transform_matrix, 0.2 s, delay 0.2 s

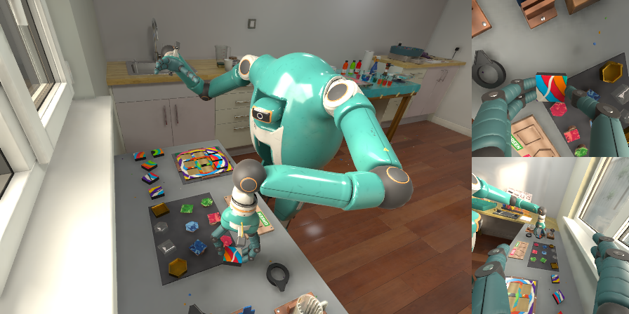R 396 -221 369, 25 96 -13, 92 -19 33, 126, tips 0 -75 146, 12 74 147, -12 74 147. L 494 334 63, 12 2 -99, 78 -62 8, 42, tips 0 31 145, 12 -29 146, -12 -28 146. Base. Camera 726 634 598, -49 -68 -54, -83 56 6
right matrix: -0.292 0.924 0.247 0.396 0.198 -0.194 0.961 -0.221 0.936 0.330 -0.126 0.369; gripper: 0.126; thumb: 0.000 -0.075 0.146; index: 0.012 0.074 0.147; middle: -0.012 0.074 0.147
left matrix: 0.611 0.782 0.119 0.494 0.786 -0.618 0.022 0.334 0.090 0.080 -0.993 0.063; gripper: 0.042; thumb: 0.000 0.031 0.145; index: 0.012 -0.029 0.146; middle: -0.012 -0.028 0.146
base: 0.000 0.000 0.000

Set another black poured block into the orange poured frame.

right matrix: -0.292 0.924 0.247 0.395 0.198 -0.194 0.961 -0.221 0.936 0.330 -0.127 0.369
left matrix: 0.821 0.407 0.400 0.476 0.443 -0.897 0.002 0.254 0.360 0.175 -0.916 0.073; gripper: 0.027; thumb: 0.000 0.020 0.143; index: 0.012 -0.020 0.144; middle: -0.012 -0.019 0.144
